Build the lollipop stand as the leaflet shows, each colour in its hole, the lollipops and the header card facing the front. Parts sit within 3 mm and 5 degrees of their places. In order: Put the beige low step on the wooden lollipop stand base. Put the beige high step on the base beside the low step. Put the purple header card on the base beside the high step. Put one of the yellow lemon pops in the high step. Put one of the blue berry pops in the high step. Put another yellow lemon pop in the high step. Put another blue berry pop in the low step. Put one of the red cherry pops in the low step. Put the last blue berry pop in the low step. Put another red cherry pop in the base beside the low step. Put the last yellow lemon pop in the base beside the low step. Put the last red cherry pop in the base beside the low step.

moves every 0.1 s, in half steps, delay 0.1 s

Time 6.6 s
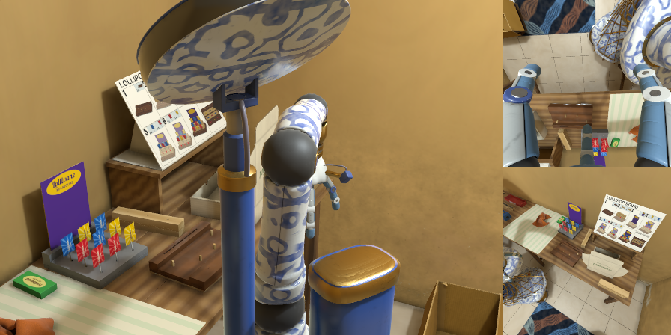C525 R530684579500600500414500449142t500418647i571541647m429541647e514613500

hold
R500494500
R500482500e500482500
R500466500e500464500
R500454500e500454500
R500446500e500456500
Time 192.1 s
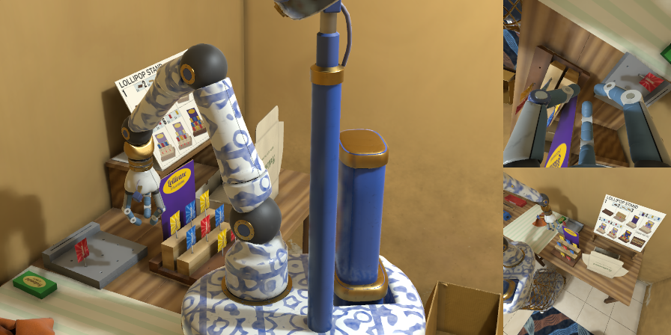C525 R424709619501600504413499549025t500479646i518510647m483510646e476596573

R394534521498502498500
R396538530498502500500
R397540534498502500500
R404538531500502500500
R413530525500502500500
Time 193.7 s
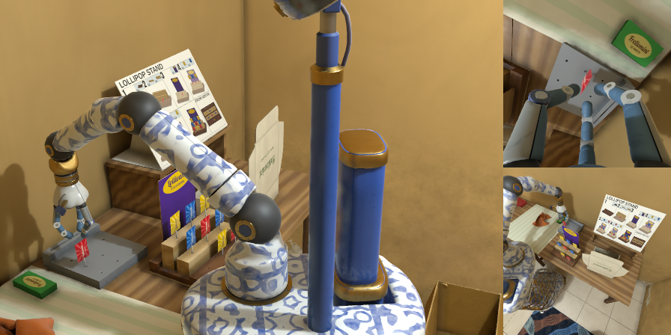C525 R382723628505600502415504552025t500479646i518510647m483510646e443623585

R506510499
R506520499500502500500
R504536501
R504546501
R504540499
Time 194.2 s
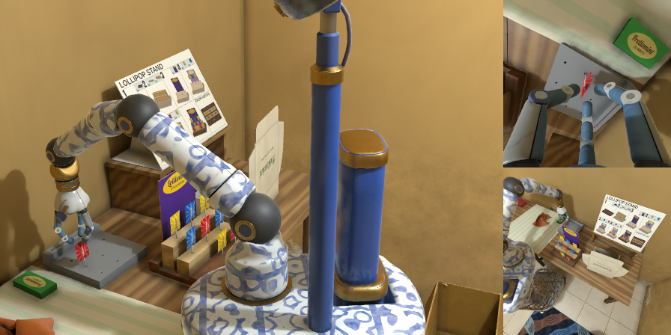C525 R382730629506600502415504553025t500479646i518510647m483510646e441626586

R506526499
R504514499
hold
hold
Rt500502500i497499500m501499500
Rt500504500i496498500m503498500
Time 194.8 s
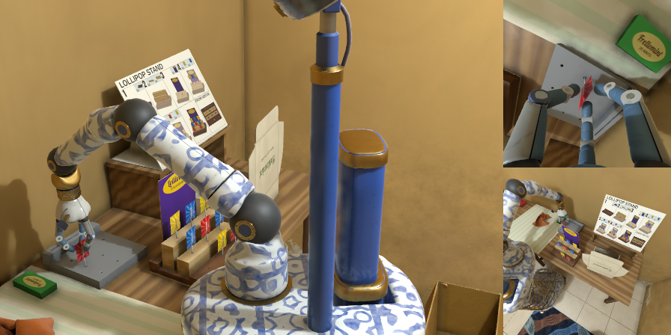C525 R382734628506600502415504552025t500479646i518510647m483510646e440628586

Ri496498500
Rt500504500i496497500m504498500
Rt500504500i496497500m504498500
Rt500504500i495497500
Rt500504500i495497500m504498500
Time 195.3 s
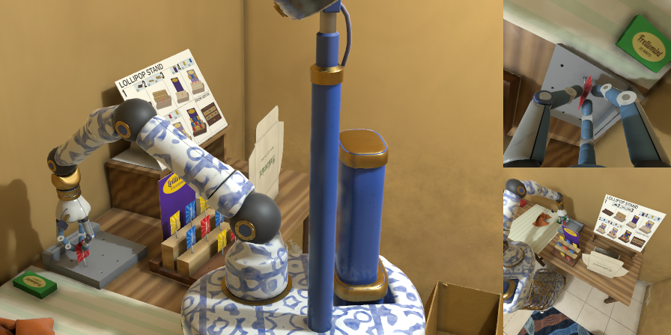C525 R382734628506600502415504552014t500484646i513507647m487508646e440628586

Rt500501500i498499499m501499500
Rt500504498i495497496m505496497
Rt500507496i492494494m509494494
Rt500509495i491494494m510493494
Rt500509496i493494496
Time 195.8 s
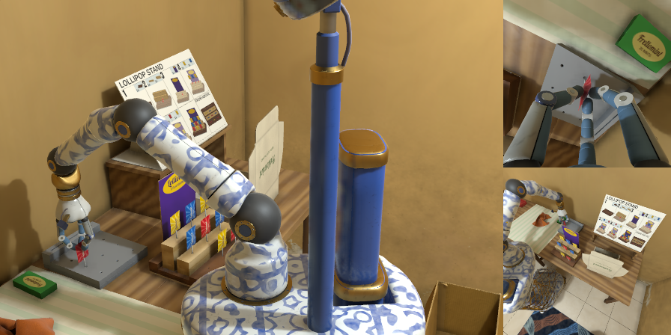C525 R382734628506600502415504552008t500486646i508506645m491507645e440628586

Rt500509496i495494497m504494497
Ri496493497
Rm503493498
hold
hold
hold
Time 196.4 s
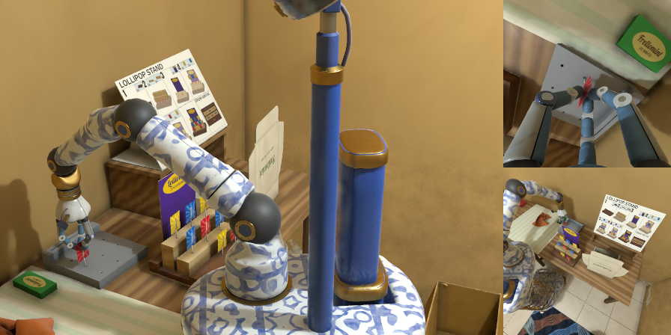C525 R382734628506600502415504552006t500485646i507505645m493506645e440628586

R504498499i497493497m502493497
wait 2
Rt500510495i498493497m501493497
hold
R504494501
R504482501i499492498m501493498
R506468501
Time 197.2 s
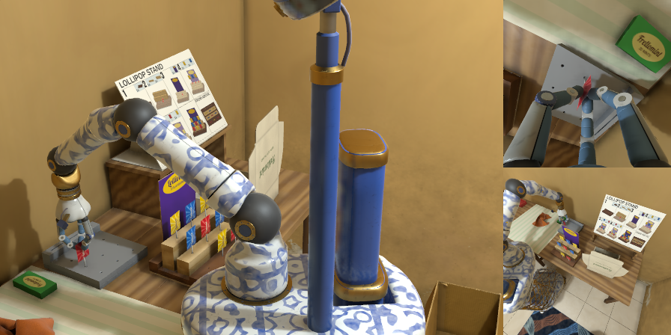C525 R382732628506600502415504552006t500485646i507505645m492505644e441627586

R508456500
R527452499500502502500
R553456499
R578462496500500502500
R596470489500498502500
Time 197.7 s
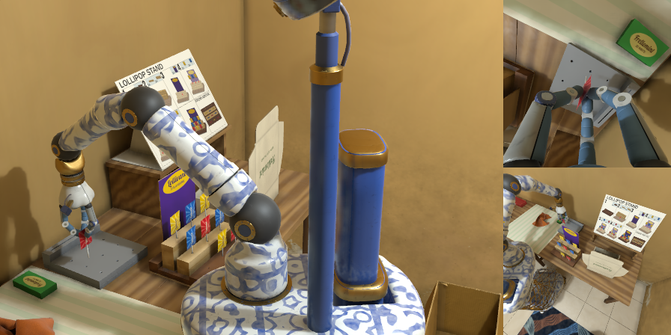C525 R390721628504600502415503553006t500485647i508505645m492505644e450615583

R606478481500500502500
R611482476500500502500
R608486473497500504500
R606488471
R610492471498500502500t500511494i499493498m500494499
